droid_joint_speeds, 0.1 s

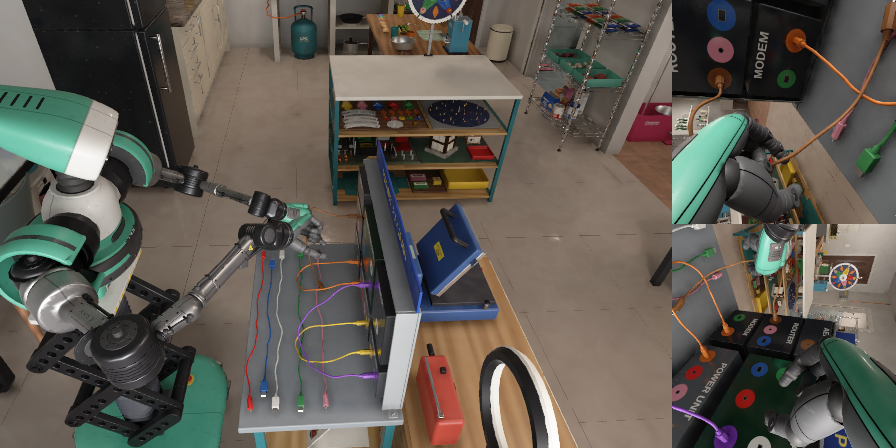R joints 100 47 -89 106 73 -37 -38, 592 -39 1082, 76 1 -65, -1 100 0, 17, tips 15 25 125, 15 70 126, 7 44 74, -10 40 66, -21 39 60. L joints 36 43 -41 111 3 -87 19, 539 282 891, 11 60 -79, -99 15 -2, 14, tips 15 -27 124, 15 -67 125, 6 -44 74, -10 -40 66, -21 -39 59. Torso joints 262. Base. Camera 568 -888 1840, 5 78 -62, 100 -5 2

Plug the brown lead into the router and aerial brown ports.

[-0.01, 0.00, -0.01, 0.00, -0.02, 0.01, 0.01, 0.82, 0.000, 0.000, 0.000, 0.000, 0.000, 0.000, 0.000, 0.000, 0.000, 0.000, 0.000, 0.000, 0.000, 0.000, 0.000, 0.01, 0.44, -0.04, 0.37, 0.29, 0.24, -0.17, 0.83, 0.000, 0.000, 0.000, 0.000, 0.000, 0.000, 0.000, 0.000, 0.000, 0.000, 0.001, 0.010, 0.000, 0.000, 0.000, 0.006, 0.000, 0.000, 0.00]
